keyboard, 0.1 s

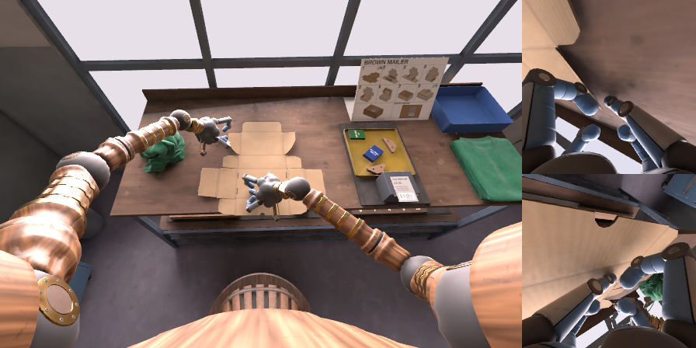R -38 899 451, -58 74 33, -64 -67 37, 8, tips 0 7 176, 34 0 132, 0 34 132, -35 0 132. L -181 888 753, 50 79 36, -64 62 -46, 15, tips 0 0 179, 34 0 132, 0 -34 132, -34 0 132. Base. Head -2 59. Camera 909, 0 86 52, 100 0 0

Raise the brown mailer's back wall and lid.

R> d2 f5 s1 z4 thumb 0 1 -1 L> d6 f2
